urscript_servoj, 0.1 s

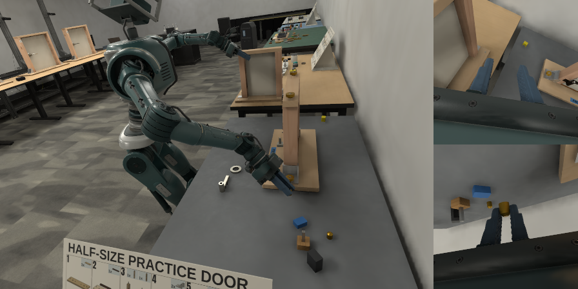R joints 58 68 -95 96 15 -56 -76, 504 -485 821, 58 -46 -67, 62 79 -1, 15. L joints 106 77 -104 125 51 -51 57, 524 305 1100, 82 -8 -57, -10 -100 1, 39. Torso joints 425. Base. Camera 310 -1136 1378, -2 88 -48, 99 -6 -14
servoj([1.0162, 1.1885, -1.6545, 1.6670, 0.2629, -0.9783, -1.3207]) # right
rq_move(221) # right
servoj([1.8581, 1.3514, -1.8172, 2.1763, 0.8828, -0.8972, 1.0015]) # left
rq_move(164) # left
set_torso([0.425])
set_base([0.000, 0.000, 0.0000])

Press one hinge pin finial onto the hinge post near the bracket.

servoj([1.0203, 1.1892, -1.6455, 1.7712, 0.2575, -1.0659, -1.3176]) # right
rq_move(255) # right
